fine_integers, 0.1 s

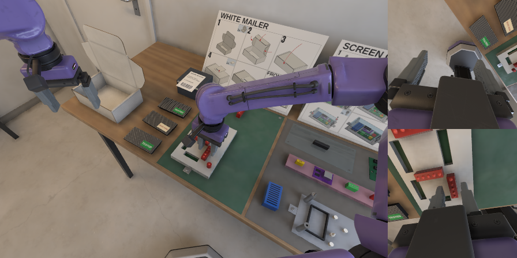R 445 -94 875, 0 0 -100, -64 -77 0, 34. L 515 254 1048, 0 0 -100, 0 -100 0, 94. Base. Camera 125 -9 1395, 61 -8 -79, -12 -99 0
44549,-9407,87530,-29547,10598,-12,3400,51484,25390,104820,31412,8,2,9400,0,0,0

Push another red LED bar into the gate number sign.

47919,-11201,89048,-29436,10921,-13,3400,51482,25363,104824,31415,7,5,9400,32,1,-6
